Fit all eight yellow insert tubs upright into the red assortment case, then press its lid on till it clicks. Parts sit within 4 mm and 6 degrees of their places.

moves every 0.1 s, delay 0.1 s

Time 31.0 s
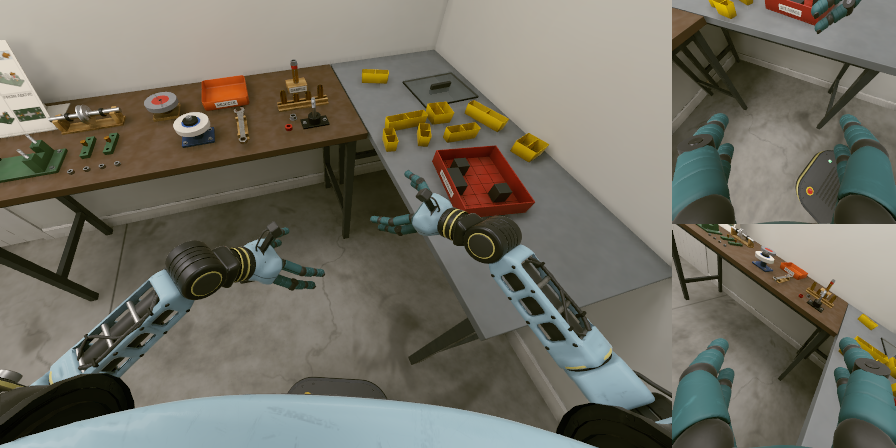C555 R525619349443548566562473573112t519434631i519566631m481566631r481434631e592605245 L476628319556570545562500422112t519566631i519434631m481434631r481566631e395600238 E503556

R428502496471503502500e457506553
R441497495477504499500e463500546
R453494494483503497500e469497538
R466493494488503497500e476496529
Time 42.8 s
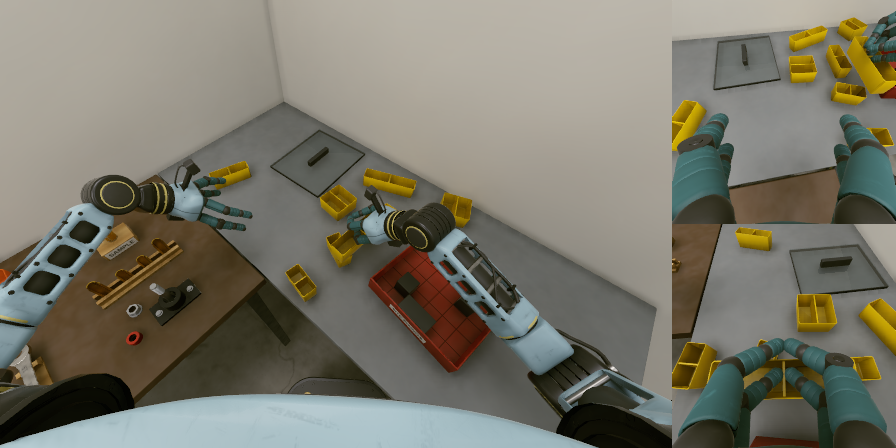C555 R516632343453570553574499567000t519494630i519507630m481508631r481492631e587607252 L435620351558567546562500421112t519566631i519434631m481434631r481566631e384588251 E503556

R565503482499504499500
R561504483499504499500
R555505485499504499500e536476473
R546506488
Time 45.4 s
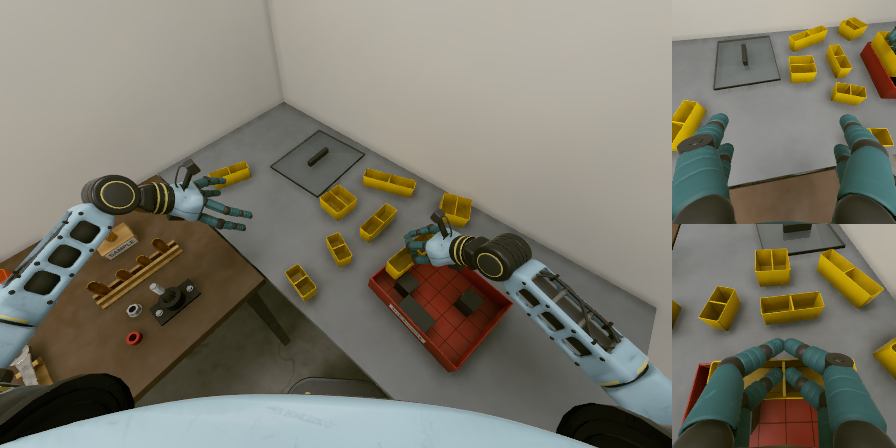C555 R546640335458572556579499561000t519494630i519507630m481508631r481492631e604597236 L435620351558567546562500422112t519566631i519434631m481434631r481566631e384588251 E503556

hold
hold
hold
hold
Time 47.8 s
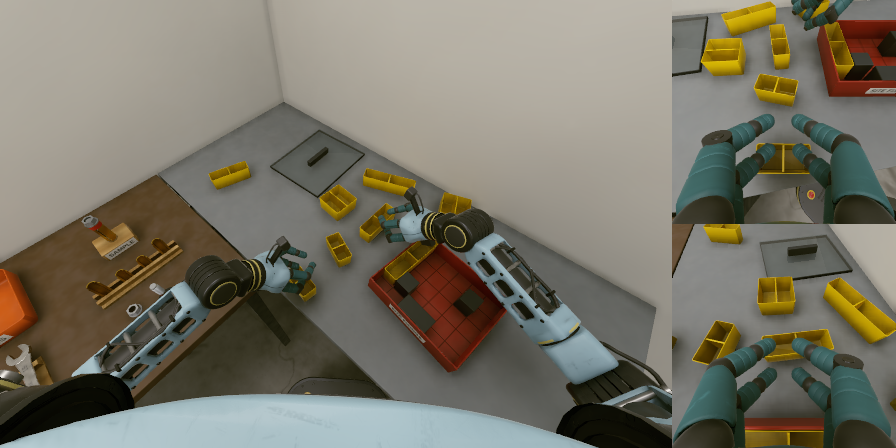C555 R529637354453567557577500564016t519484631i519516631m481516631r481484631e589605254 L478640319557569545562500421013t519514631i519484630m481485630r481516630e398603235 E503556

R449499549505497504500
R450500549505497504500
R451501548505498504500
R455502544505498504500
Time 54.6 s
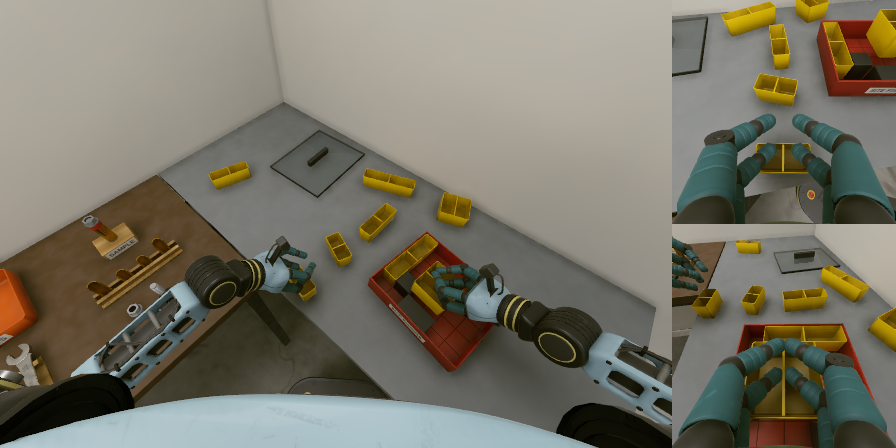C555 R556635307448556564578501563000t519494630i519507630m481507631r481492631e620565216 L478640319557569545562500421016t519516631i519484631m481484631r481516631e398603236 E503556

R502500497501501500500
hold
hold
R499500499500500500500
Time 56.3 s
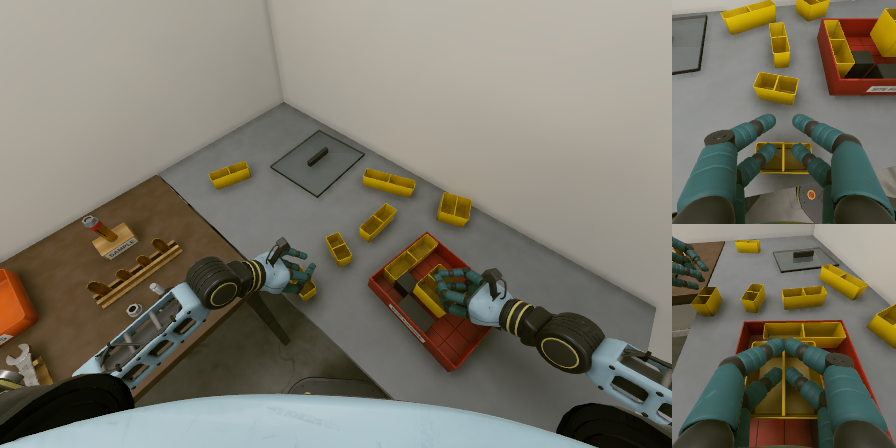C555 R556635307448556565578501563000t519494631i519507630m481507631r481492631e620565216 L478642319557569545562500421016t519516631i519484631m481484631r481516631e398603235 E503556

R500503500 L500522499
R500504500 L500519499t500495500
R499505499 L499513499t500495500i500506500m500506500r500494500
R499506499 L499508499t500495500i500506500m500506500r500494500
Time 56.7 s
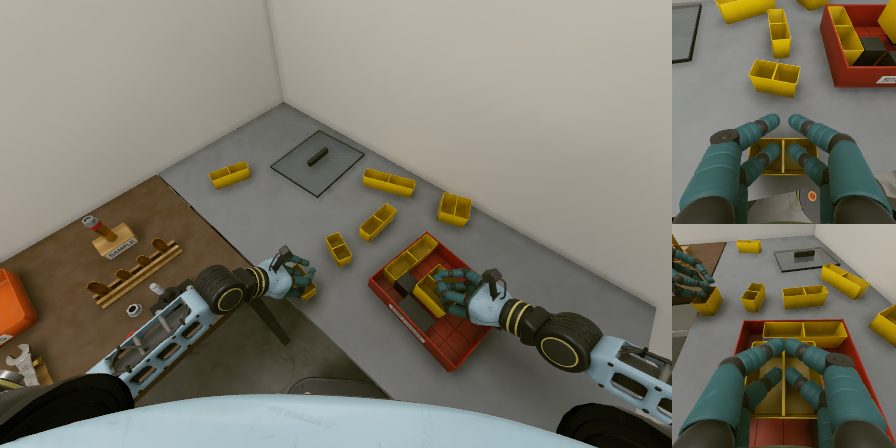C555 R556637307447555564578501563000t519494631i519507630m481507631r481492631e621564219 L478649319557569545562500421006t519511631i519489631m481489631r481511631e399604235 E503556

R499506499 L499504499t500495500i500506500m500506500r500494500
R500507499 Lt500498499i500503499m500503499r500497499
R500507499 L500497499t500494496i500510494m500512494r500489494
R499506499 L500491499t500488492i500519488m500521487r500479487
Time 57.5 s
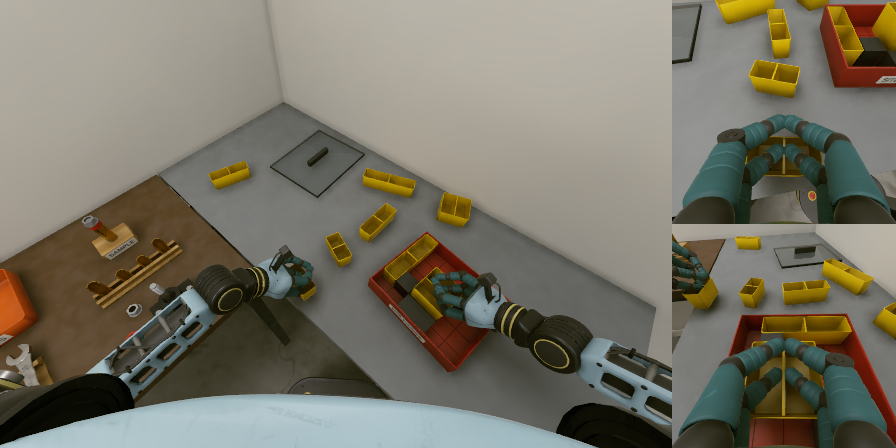C555 R556641307447555564577501563000t519494630i519507630m481507631r481492631e620566220 L478646319557569545562500421000t519506630i519495630m481493631r481507631e399603235 E503556

hold
hold
Lt500496499i500506498m500509496r500491496
Lt500489495i500516492m500519490r500481490
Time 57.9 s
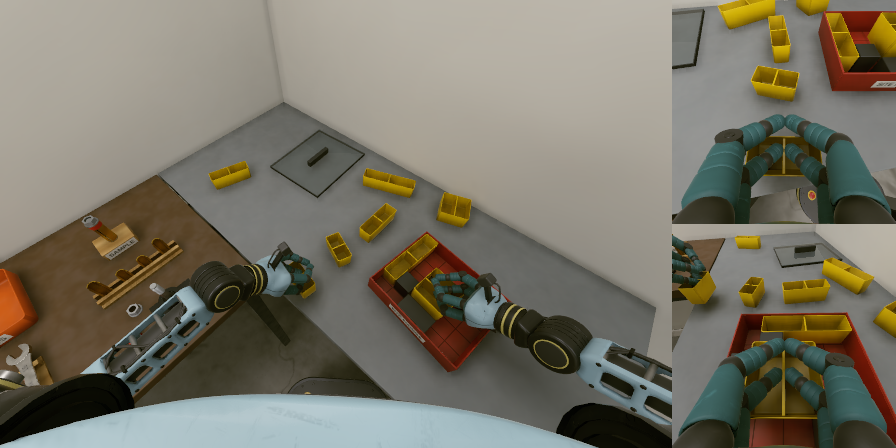C555 R556641307447555564578501563000t519494630i519507630m481507631r481492631e620566220 L478645319557569545562500421000t519508630i519494630m481492631r481508631e399603235 E503556

Lt500488494i500518490m500521488r500479488
Lt500496498i500508496m500511495r500488495
L499500499t500501500i500500499m500504498r500496498
Lt500502500
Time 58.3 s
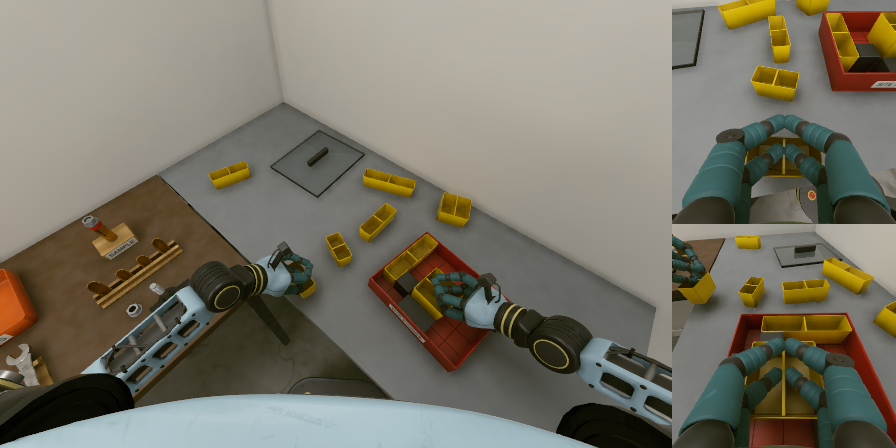C555 R556641307447555564577501563000t519494630i519507630m481507631r481492631e620566220 L478645319557569545562500421000t519507629i519495629m481493631r481507631e399603235 E503556

Lt500501500i500499500
Li500501500
Lt500493497i500510495m500514493r500486493
Lt500486493i500520488m500524486r500476486
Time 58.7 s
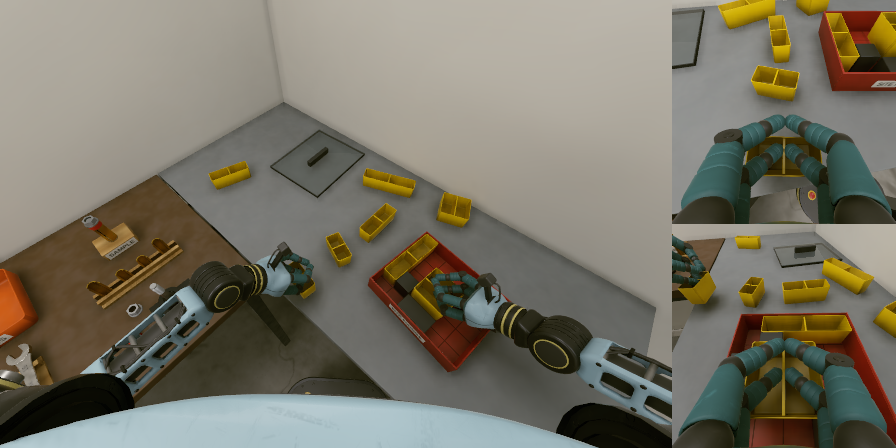C555 R556641307447555564577501563000t519494630i519507630m481507631r481492631e620566220 L478645319557569545562500421000t519508629i519494629m481493631r481508631e399603235 E503556

Lt500484491i500523485m500527483r500473483
R499496499 Lt500492496i500513493m500518490r500482491
R499489499 Lt500499499i500503498m500509496r500491496
R499483499 Lt500503502i500498501m500504499r500496499
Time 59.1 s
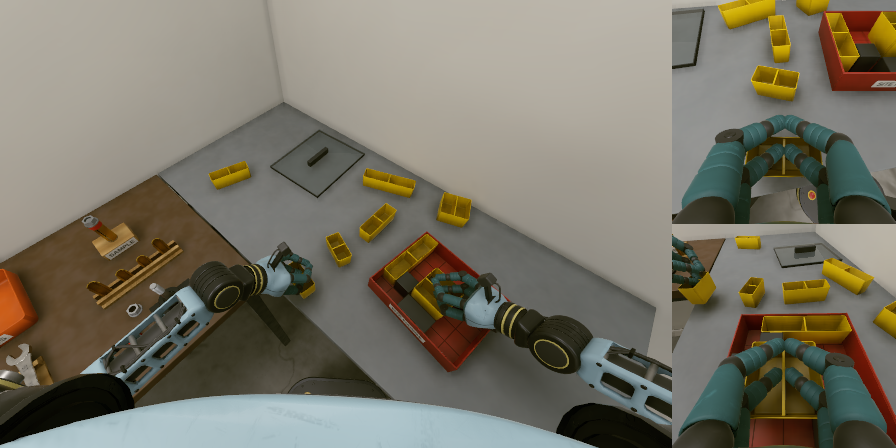C555 R556640307447555564577501563000t519494630i519507630m481507631r481492631e620566220 L478645319557569545562500421000t519507629i519495628m481493631r481507630e398603235 E503556

R499481499 Lt500503501i500498501
R499484499i500496499
Lt500497499i500504498m500509496r500491496
Lt500489495i500515492m500519489r500481490
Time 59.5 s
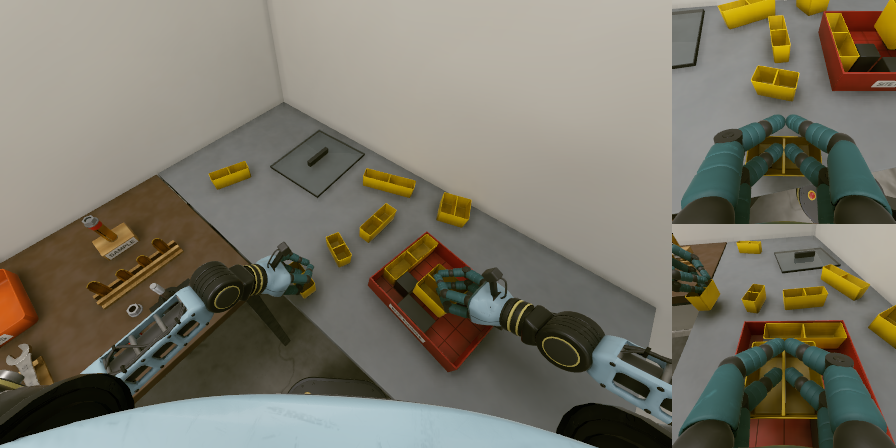C555 R556635307447555564577501563000t519494631i519507630m481507631r481492631e621563218 L478645319557569545562500421000t519509630i519494629m481492631r481508631e399603235 E503556

L499500500t500483491i500523485m500527482r500473482
R499499499 Lt500488493i500518489m500524486r500476486
Lt500495498i500508496m500514493r500486493
Lt500502501i500498501m500504498r500496498
Lt500503501i500497501
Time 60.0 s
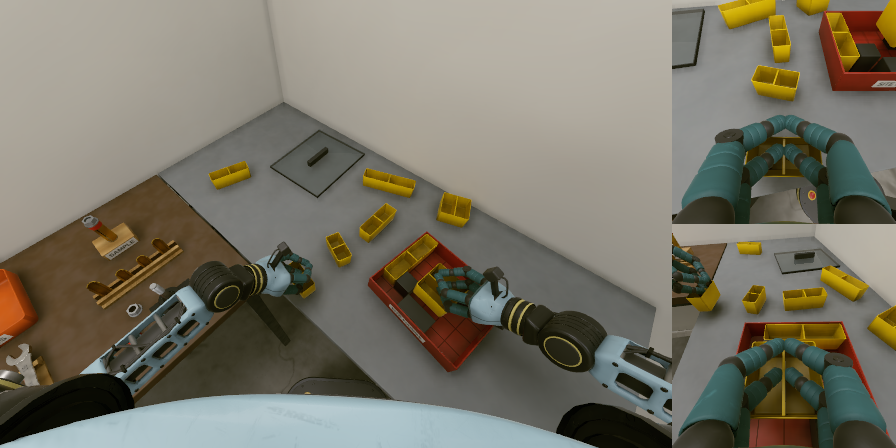C555 R556634307447555564577501563000t519494631i519507631m481507631r481492631e621563218 L478645319557569545562500421000t519507629i519496628m481493631r481507631e398603235 E503556

hold
Lt500501500i500500499m500506498r500494498
Lt500492496i500511494m500516492r500484492
R499503500 Lt500485492i500521487m500525485r500475485
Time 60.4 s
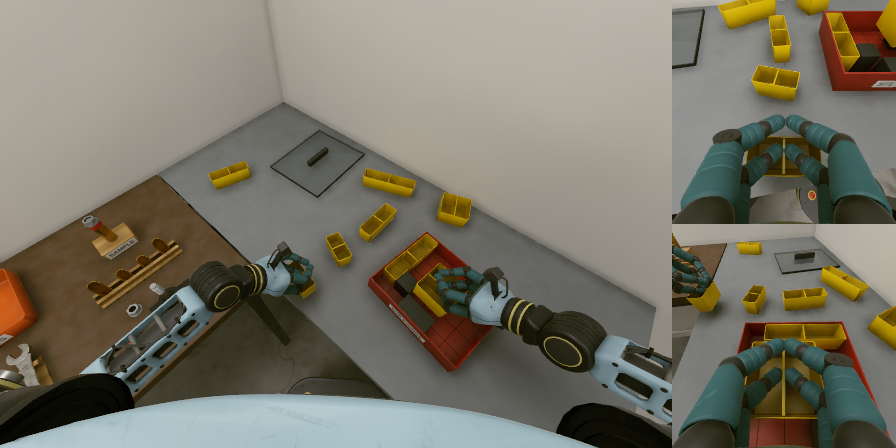C555 R556634307447555564577501563000t519494631i519507631m481507631r481492631e621563218 L478645319557569545562500421000t519508629i519495628m481493631r481507631e398603235 E503556

R499506501 Lt500484492i500522487m500527483r500473483
R499508501 Lt500492496i500512494m500518490r500482490
R500509500 Lt500499500i500502499m500509496r500492496
R500509500 Lt500503502i500497502m500504499r500496499
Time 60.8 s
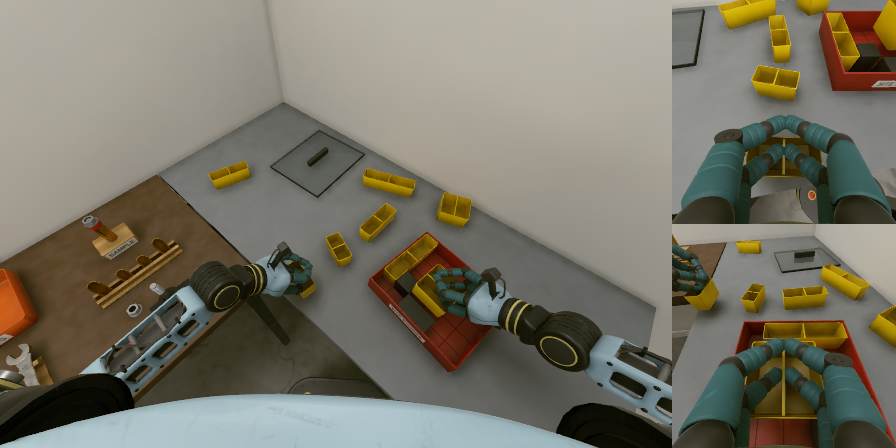C555 R556637307447555564578501563000t519494631i519507631m481507631r481492631e620565218 L478645319557569545562500421000t519507628i519496628m481493631r481507630e398603235 E503556

R500510499
R499510499 Li500498501m500504498
R499509499 Lt500496498i500505497m500510495r500490495
R499506499 Lt500489495i500516492m500520489r500480489
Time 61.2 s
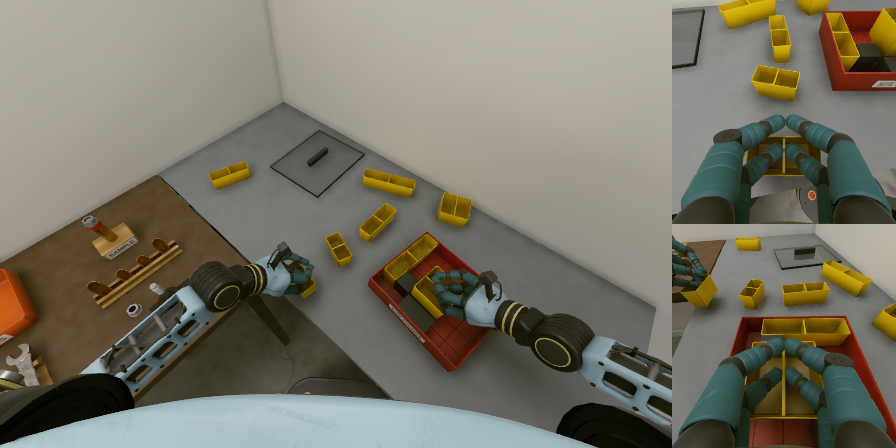C555 R556640307447555564577501563000t519494631i519507631m481507631r481492631e620566220 L478645319557569545562500421000t519509630i519494629m481493631r481508631e398603235 E503556

Lt500483491i500523486m500527483r500473483
Ri500497498 Lt500488494i500517490m500523487r500477487
Lt500495498i500507497m500513494r500487494
Rt500501499 Lt500502501i500497501m500504498r500496498
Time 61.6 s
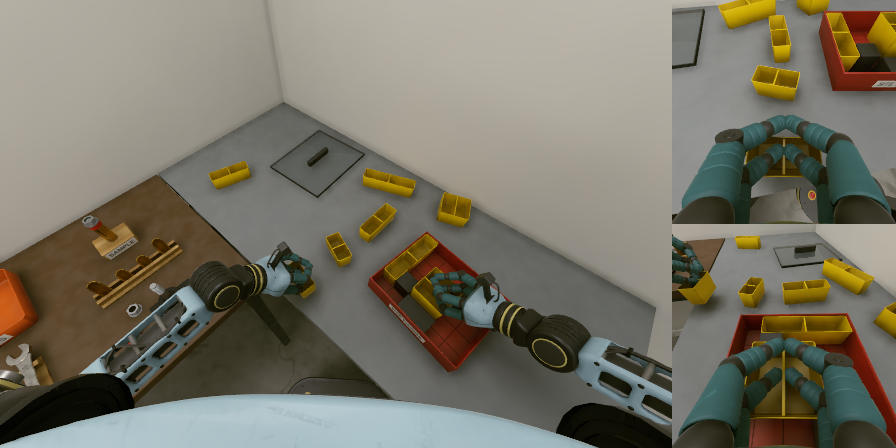C555 R556641307447555564577501563000t519494631i519507630m481507631r481492631e620567220 L478645319557569545562500421000t519507629i519496628m481493631r481507631e398603235 E503556

Lt500503501i500497501
Lm500504498r500496498
R500495499i500497499 Lt500501500
R500488499 Lt500492497i500510495m500515493r500485493
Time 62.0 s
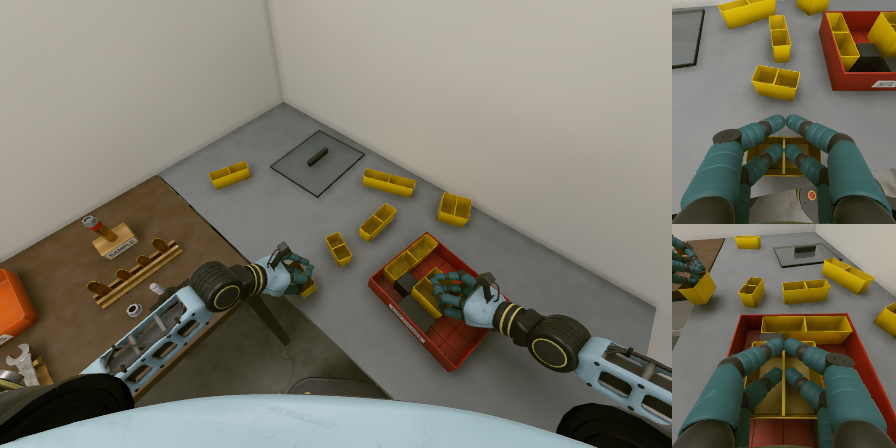C555 R556641307447555564578501563000t519494630i519507630m481507631r481492631e620567220 L478645319557569545562500421000t519510630i519493629m481492631r481508631e398603235 E503556

R499483499 Lt500485493i500520489m500525486r500475486
R499481499 Lt500484491i500522486m500527483r500473483
R499485499t500502499 Lt500492496i500512493m500518490r500482490
R499491499 Lt500499500i500502499m500509496r500491496
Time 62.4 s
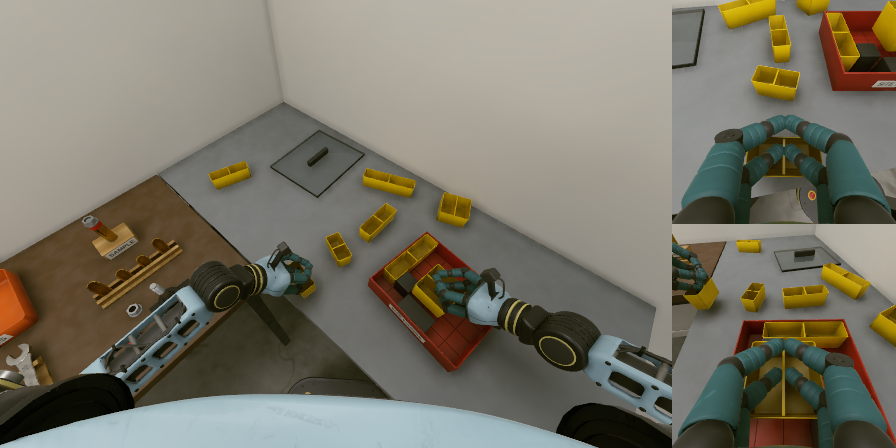C555 R556635307447555564577501563000t519494630i519507630m481507631r481492631e621564218 L478645319557569545562500421000t519506629i519496628m481494631r481507630e399603235 E503556

Ri500496499 Lt500503501i500497501m500504498r500496498
hold
Li500498501r500496498
Lt500496499i500505498m500510496r500490496
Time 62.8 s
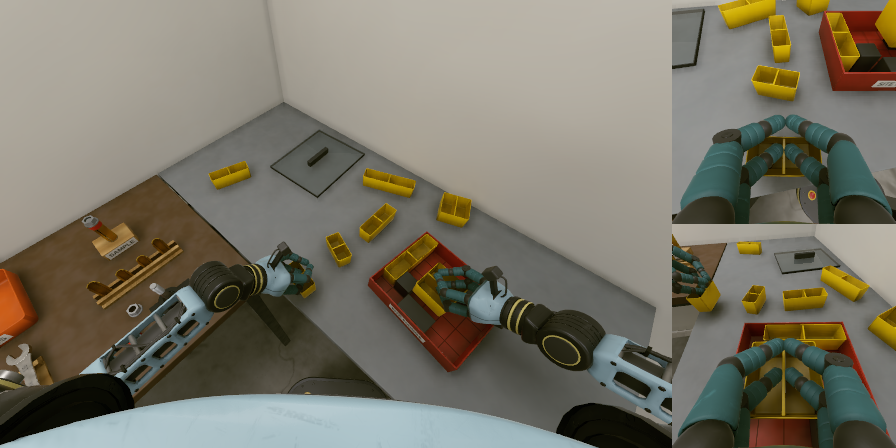C555 R556634307447555564577501563000t519494630i519507630m481507631r481492631e620564218 L478645319557569545562500421000t519509630i519493629m481492631r481508631e398603235 E503556

Lt500489495i500516492m500520489r500480489
Lt500484491i500523486m500527483r500473483
Lt500489495i500516491m500522488r500478488
Lt500496498i500506497m500512494r500488494
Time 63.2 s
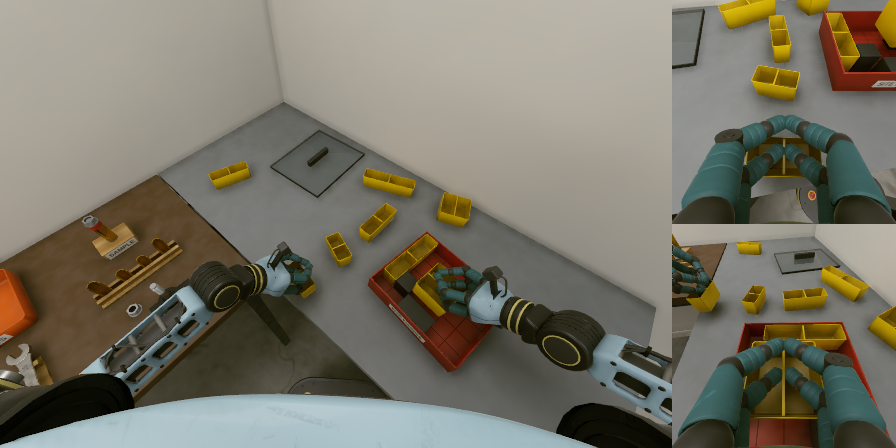C555 R556634307447555564577501563000t519494630i519507630m481507631r481492631e621564218 L478645319557569545562500421000t519506628i519496628m481494630r481507630e398603235 E503556

Lt500503502i500497502m500504499r500496499
Lt500503501i500497501
R500500500
R499503500 Lt500499499i500501499m500507497r500493497
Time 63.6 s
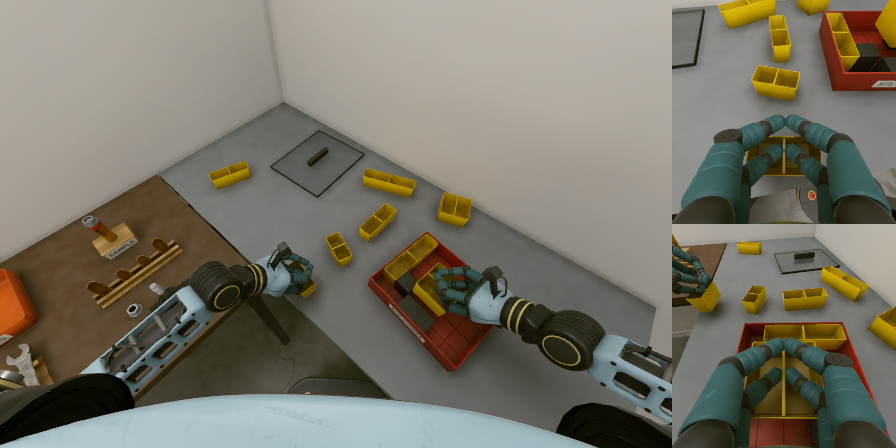C555 R556634307447555564577501563000t519494630i519507630m481507631r481492631e621564218 L478645319557569545562500421000t519509630i519493629m481492631r481508631e398603235 E503556

R499506500 Lt500491496i500513494m500517491r500483491
R499508500 Lt500484492i500522487m500526484r500474484
R499508500 Lt500486493i500520488
R499509499 Lt500493497i500510495m500516492r500484492
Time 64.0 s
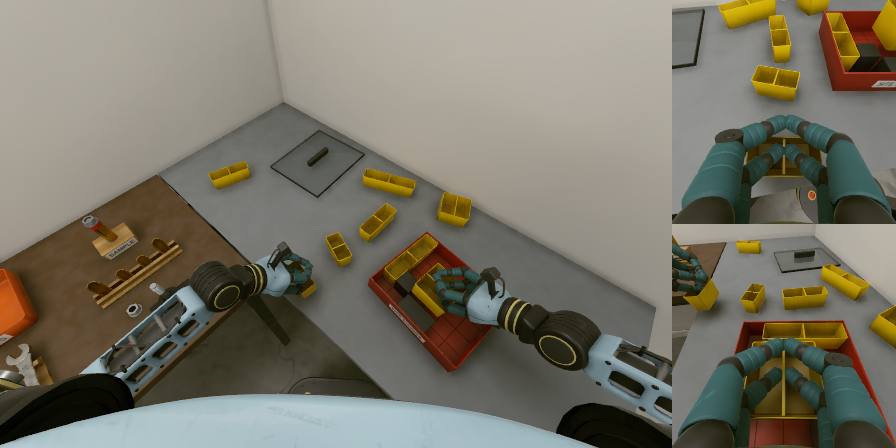C555 R556637308447555564577501563000t519494630i519507630m481507631r481492631e620565219 L478645319557569545562500421000t519507629i519496628m481494631r481507630e398603235 E503556

R499510499 Lt500501500i500500499m500507497r500493497
R500510499 Lt500503501i500497501m500504498r500496498
R500508499 Li500497501m500504498r500496498
hold
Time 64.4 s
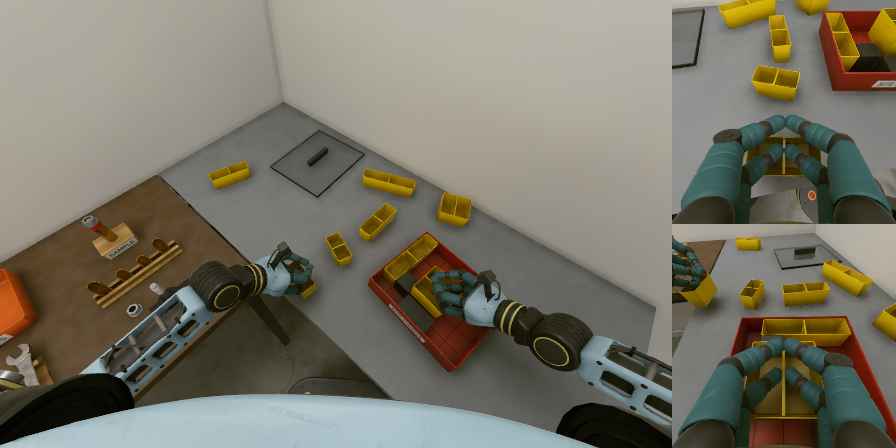C555 R556640308447555564577501563000t519494630i519507630m481507631r481492631e620567220 L478645319557569545562500421000t519509630i519494629m481492631r481508631e398603235 E503556

Lt500495498i500507497m500512494r500488494
Lt500487494i500518490m500522488r500478488
Lt500484491i500523486m500527483r500473483
Lt500490495i500515491m500521488r500479488
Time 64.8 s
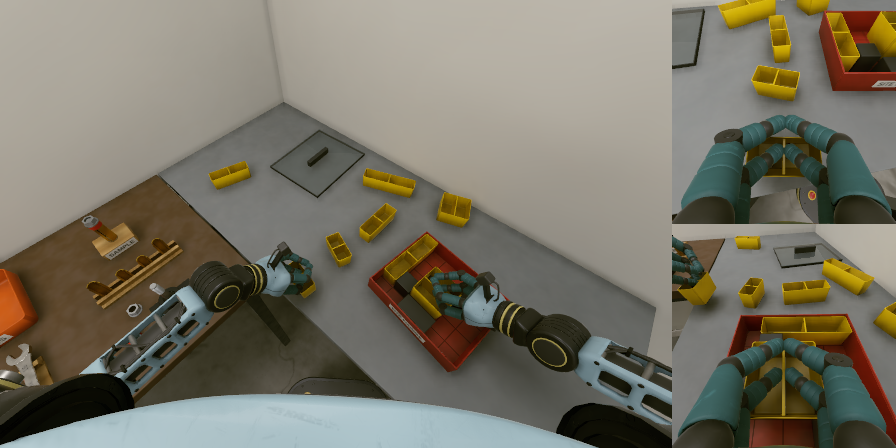C555 R556641308447555564577501563000t519494630i519507630m481507631r481492631e620567220 L478645319557569545562500421000t519506628i519496628m481494630r481507630e398603235 E503556

Lt500497499i500505498m500511495r500489495
Lt500503502i500497502m500504499r500496499
Re497505494 Li500497501
Re493511487 Lm500504498
Ri500497498e487519478 Lt500499499i500501499m500507497r500493497
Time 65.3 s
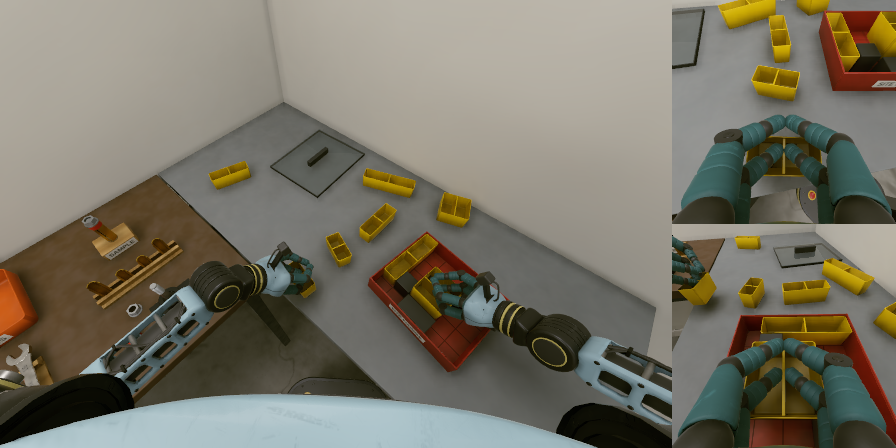C555 R556641308447555564578501563000t519494630i519507630m481507631r481492631e619568218 L478645319557569545562500421000t519509630i519493629m481492631r481508631e398603235 E503556

Re478529469 Lt500491496i500513494m500517491r500483491
R499499499e468538462 Lt500484492i500522487m500526484r500474484
Ri500497499e457544460 Lt500486493
Re448547462 Lt500494497i500510495m500516492r500484492
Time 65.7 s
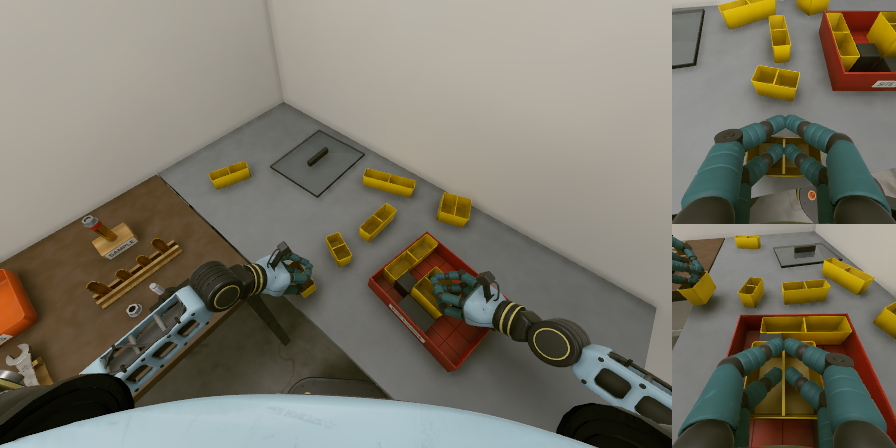C555 R556640308447555564578501563000t519494630i519507630m481507631r481492631e610579207 L478645319557569545562500421000t519506629i519496628m481494631r481507630e398603235 E503556

Re441547467 Lt500501500i500501500m500507497r500493497
Re435546474 Lt500503501i500497501m500504499r500496499
Re436540482 Lm500504498
Re453527491
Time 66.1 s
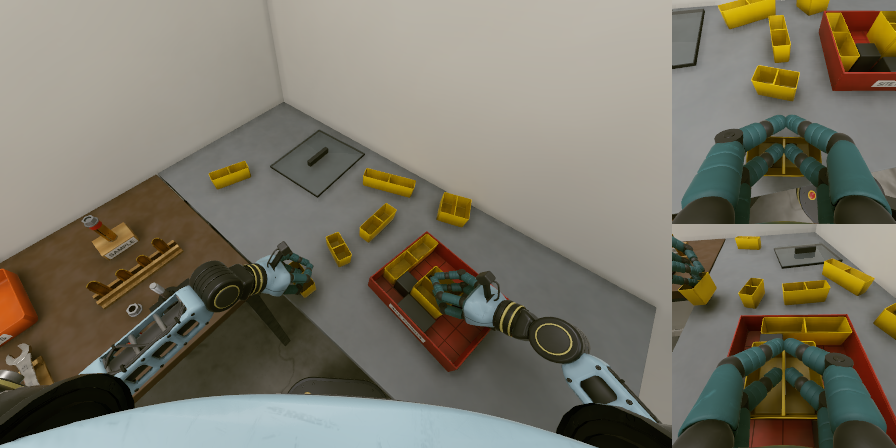C555 R556640308447555564577501563000t519494630i519507630m481507631r481492631e591594198 L478644319557569545562500421000t519509630i519494629m481492631r481508631e399603235 E503556

Lt500493497i500509495m500514493r500486493
Lt500486493i500520489m500524486r500476486
Lt500484492i500522486m500527483r500473483
Lt500492496i500513493m500519489r500481489
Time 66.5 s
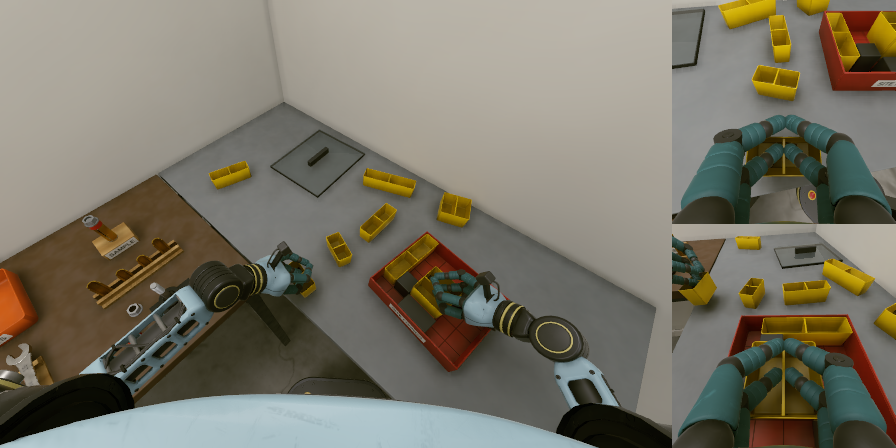C555 R556640308447555564577501563000t519494630i519507630m481507631r481492631e585597197 L478645319557569545562500421000t519507629i519496628m481493631r481507631e399603235 E503556

Lt500498500i500503499m500510496r500490496
Lt500503501i500497501m500504498r500496498
Li500497501
Lr500496498
